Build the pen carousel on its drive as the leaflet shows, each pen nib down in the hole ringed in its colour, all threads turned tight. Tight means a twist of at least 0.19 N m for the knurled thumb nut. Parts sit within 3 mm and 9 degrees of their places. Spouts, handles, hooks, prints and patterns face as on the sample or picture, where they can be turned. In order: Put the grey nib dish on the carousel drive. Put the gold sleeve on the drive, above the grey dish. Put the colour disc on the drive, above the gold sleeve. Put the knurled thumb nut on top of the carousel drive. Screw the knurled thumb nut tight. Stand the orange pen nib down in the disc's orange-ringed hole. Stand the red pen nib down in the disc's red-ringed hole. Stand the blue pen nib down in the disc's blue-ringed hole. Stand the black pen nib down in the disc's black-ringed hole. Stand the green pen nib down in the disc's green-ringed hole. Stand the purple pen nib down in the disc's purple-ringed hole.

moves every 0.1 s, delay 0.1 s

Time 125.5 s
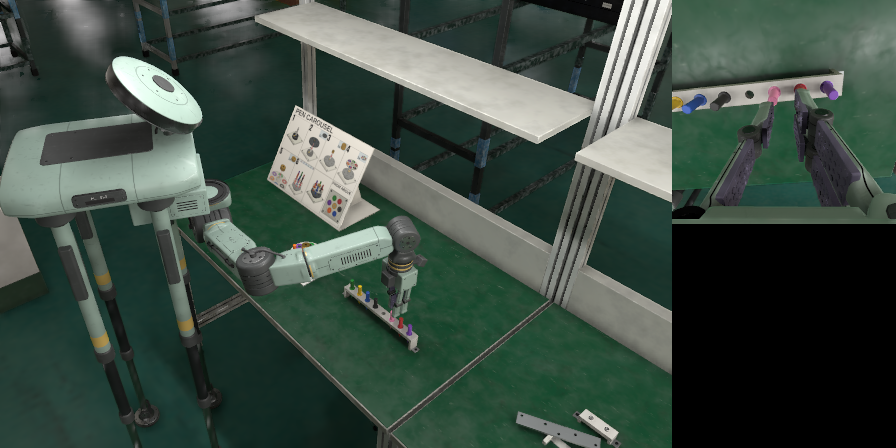C537 R540780523499600501557501418020e453737512

hold
R501500500
hold
R501501500
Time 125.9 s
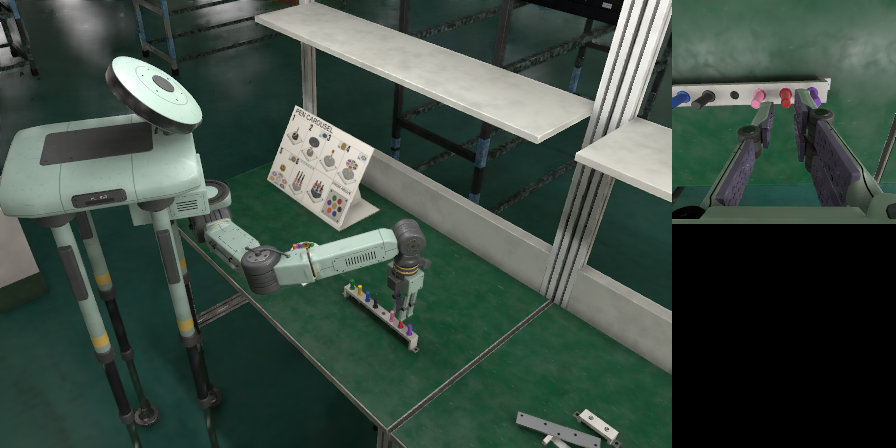C537 R543780521500600500561500421020e454737513

R500505500
R500509500
R500513500
R500514500
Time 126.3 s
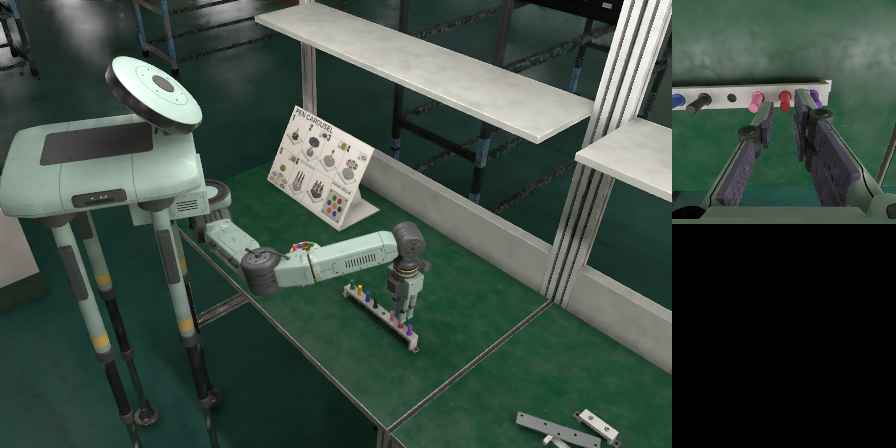C537 R543783521500600500561500421020e454738513

R500513500
R500510500500500500487
R500506500
R500503500
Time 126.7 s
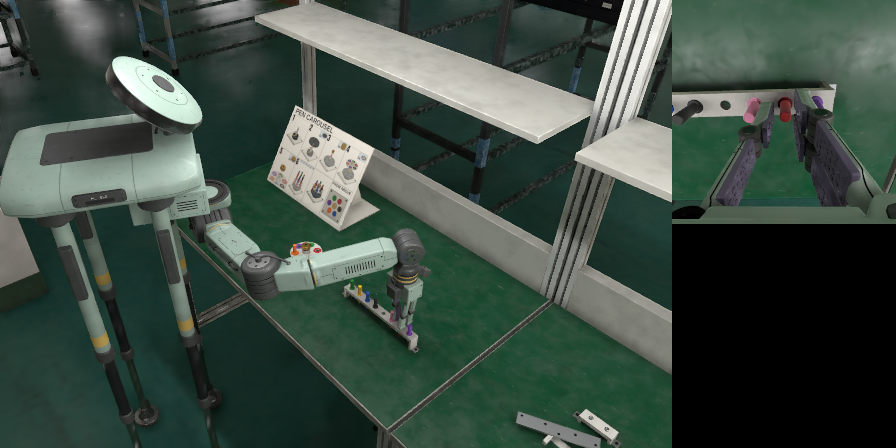C537 R543788521500600500561500421017e454741512

hold
hold
hold
R500500500500500500497
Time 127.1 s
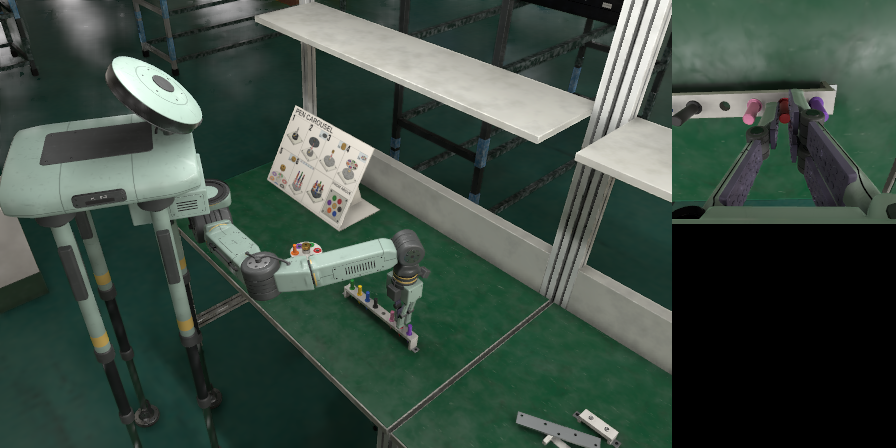C537 R543788521500600500561500421008e454741512

hold
hold
R500490500
R500479500
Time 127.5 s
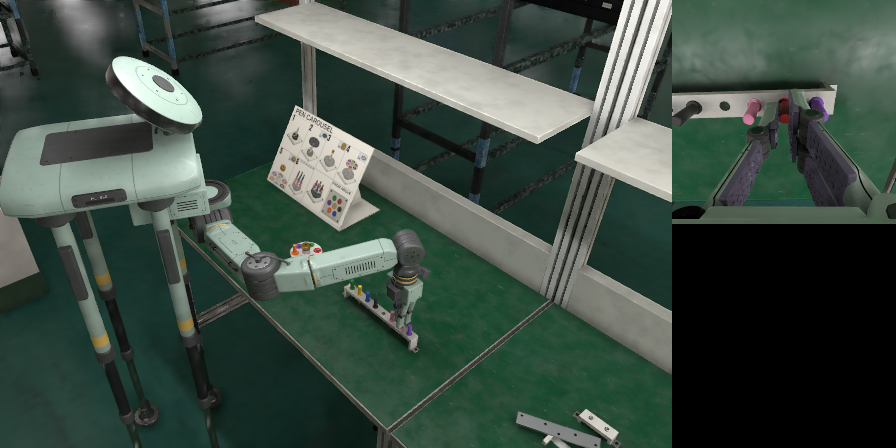C537 R543788521500600500561500421008e454741512

R500471500
R500469501
R498469502
R496471506
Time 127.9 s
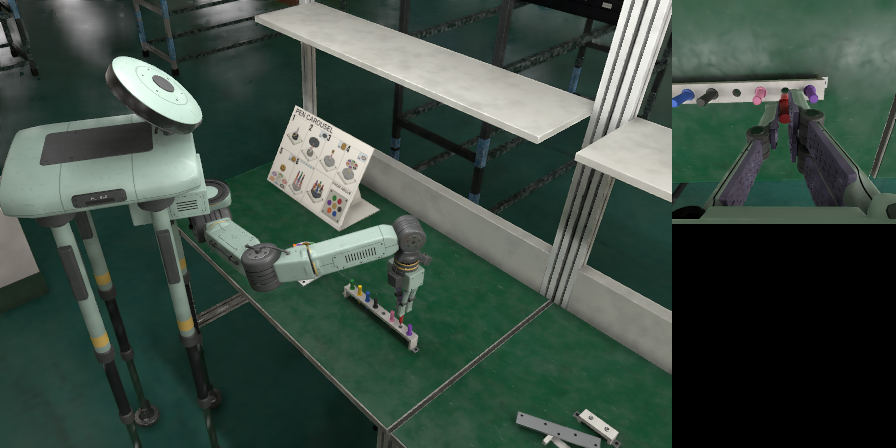C537 R543775521500600500561500421008e455736513

R489476514500499500500
R481481524500498500500
R474487533500498500500
R470492539500498500500e479483494
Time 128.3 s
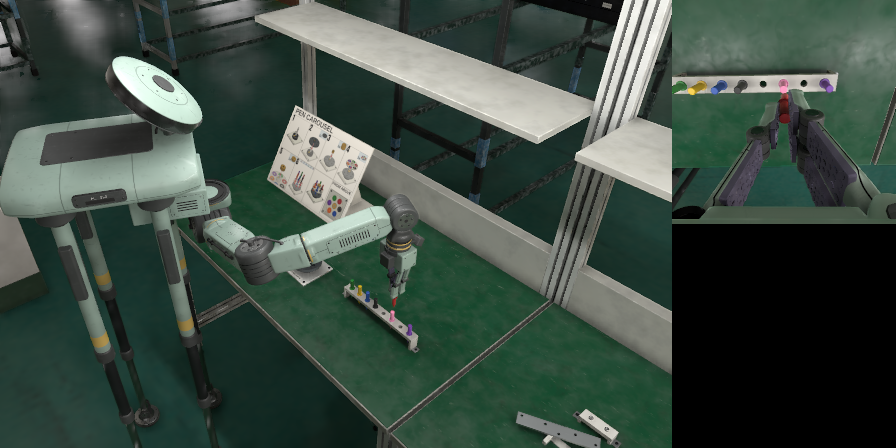C537 R536766529500600500563500422008e452730513

R467496541e478482495
R465499542500499501500
R466501543501498501500
R467502543501498501500
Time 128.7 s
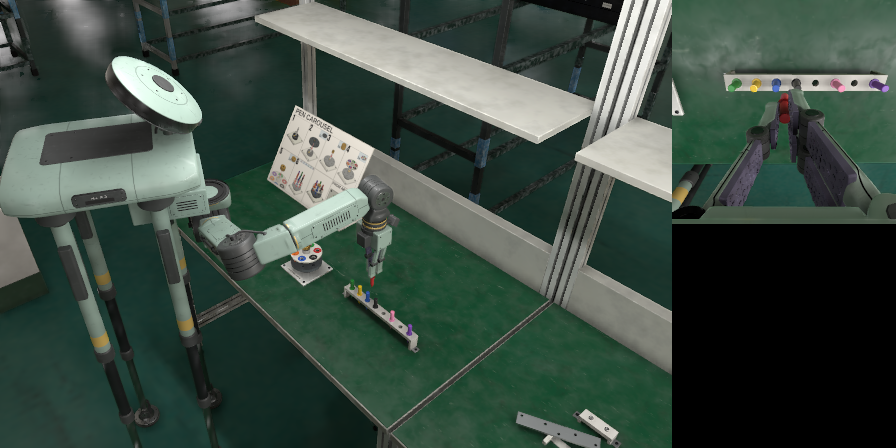C537 R522764547501600499565499424008e443724511

R467503542501498501500
R466504543501498501500
R467504543501498501500e499501499
R467504543501498500500e503503500
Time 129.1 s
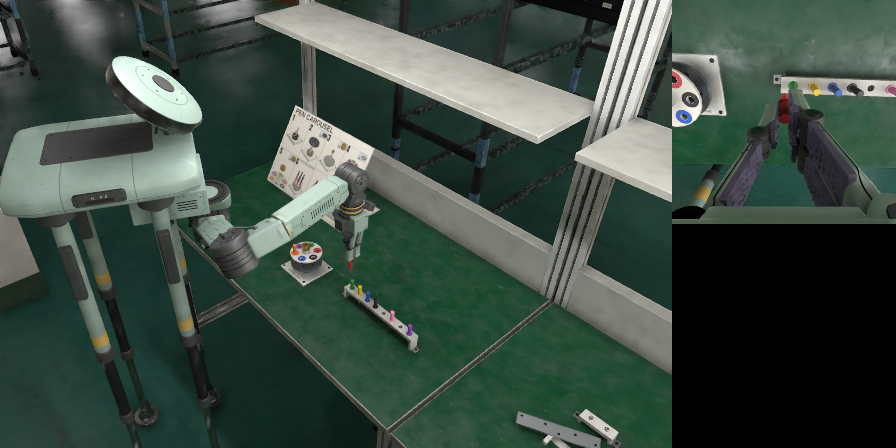C537 R508765565500600499567499426008e439722510

R466505543501498500500
R467505542501498501500
R468505541
R471506538501498501500
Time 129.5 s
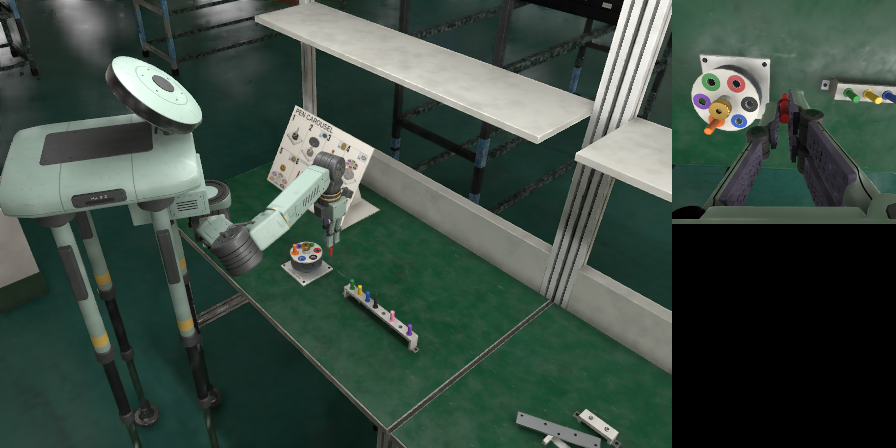C537 R493767584501600499569499428008e440721511

R478506529
R486505518
R493503510
hold
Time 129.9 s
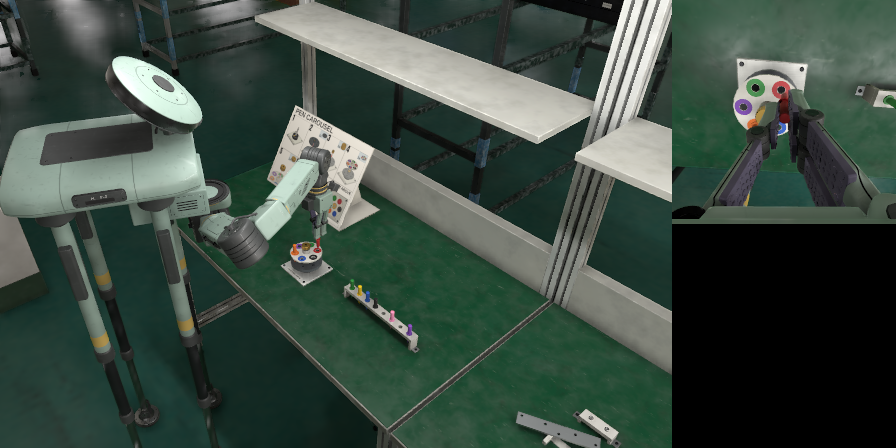C537 R485769594500600500570500429008e444718514

R500500500500499500500
hold
R500500500
R500501500
R500507501e507511498
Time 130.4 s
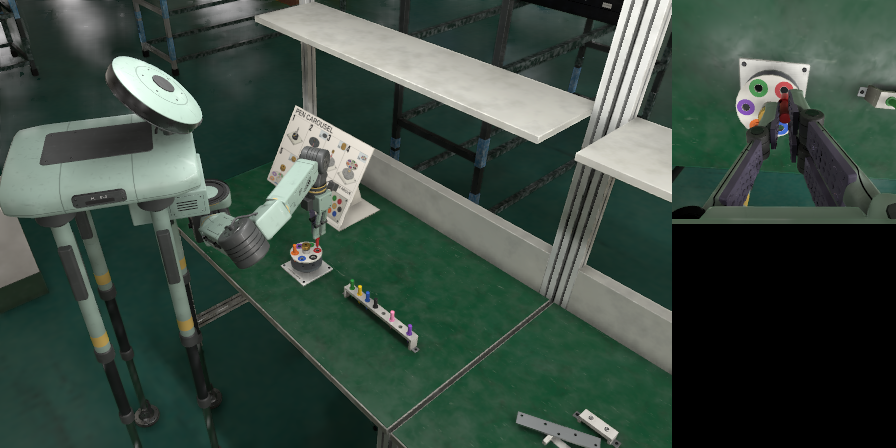C537 R484770595500600500571500429008e444718514

R501514501e513522496
R501519501e511521496
R500521501
R500519501
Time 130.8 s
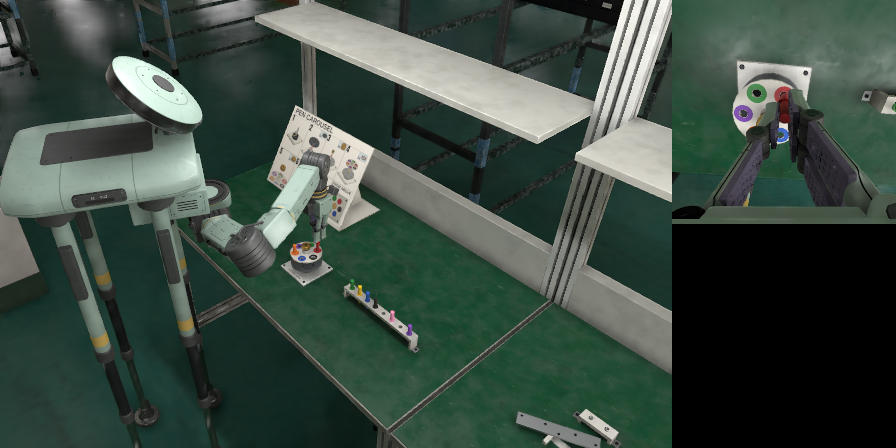C537 R485775595500600500571500429008e448724513

R500515500
R500508500
R500503500
hold
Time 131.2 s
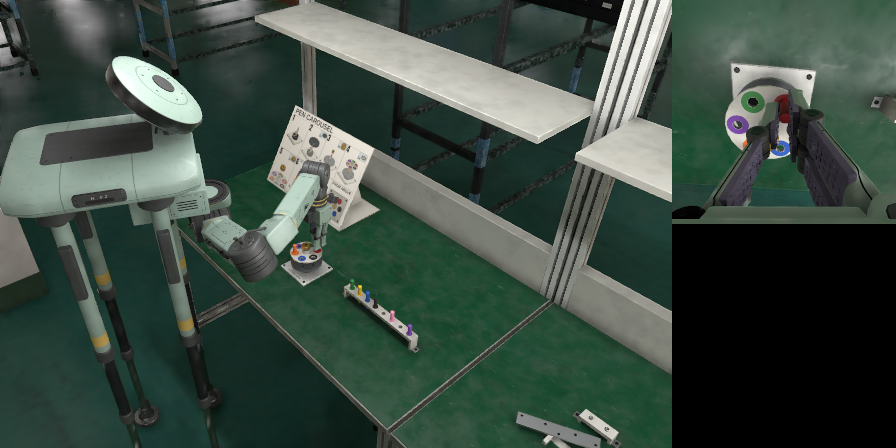C537 R485781595500600500571500429008e449727513

hold
R500501500500500500509
hold
R501500500
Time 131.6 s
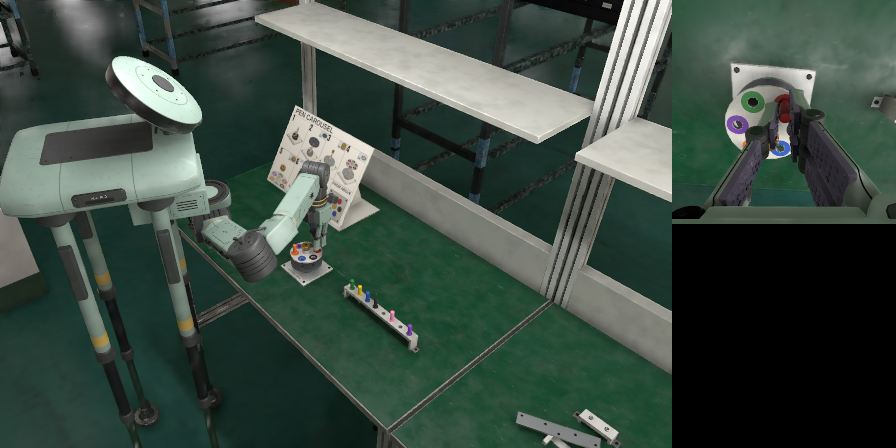C537 R485781595500600500571500429012e449727513

hold
hold
hold
R500490500
R500480500
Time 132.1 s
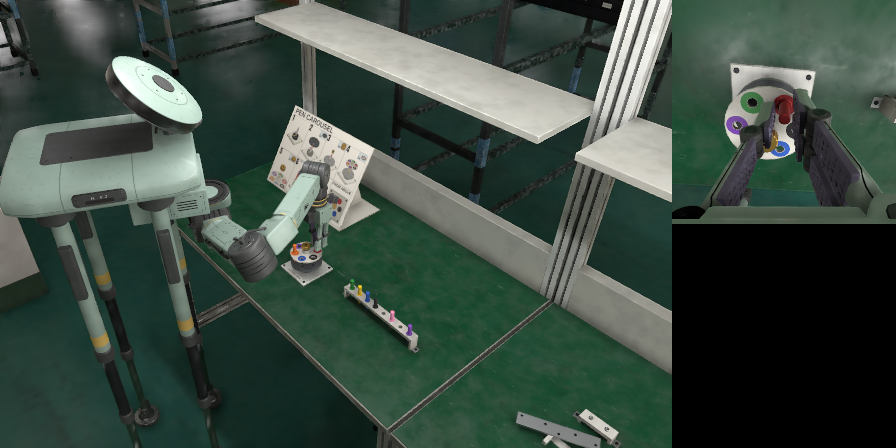C537 R485781595500600500571500429017e449727513

R501480498
R504485494500501500503
R512492485
R519496474500502500500
